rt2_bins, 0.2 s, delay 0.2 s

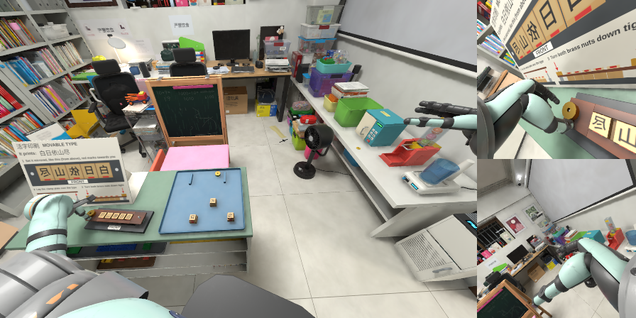R 511 -206 469, 51 85 -16, 86 -52 -3, 81, tips 13 -10 103, 18 89 104, 3 90 105. L 171 719 56, 0 0 -100, -26 -97 0, 26, tips 15 -12 105, 13 -63 105, 6 -37 62. Base. Camera 112 29 640, 66 26 -70, 35 -94 -3

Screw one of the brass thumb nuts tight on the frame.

0 128 128 128 128 128 128 0 128 128 128 128 128 128 128 128 128 135 124 132 128 128 128 187 128 130 128 128 128 128 128 128 128 128 128 128
